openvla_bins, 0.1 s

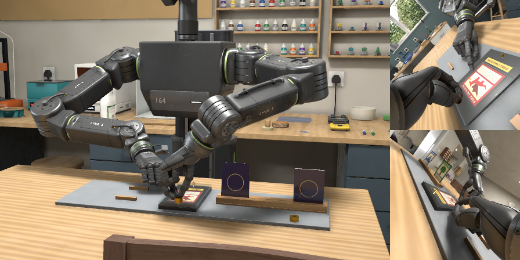R -81 155 1159, 19 95 -25, 38 -30 -88, 0, tips 28 65 79, 24 95 101, 4 34 54, -8 32 50, -19 31 46. L -37 140 1045, 0 98 17, 94 6 -33, 0, tips 17 -35 103, 19 -45 105, 5 -48 104, -9 -36 47, -18 -35 43. Base. Camera 354, 0 -99 -17

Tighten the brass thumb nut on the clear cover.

128 128 128 128 128 128 0 128 128 128 128 128 128 128 128 128 128 128 128 128 128 128 128 126 127 128 128 128 49 128 136 129 129 123 129 128 121 129 128 128 129 128 129 129 128 128 128
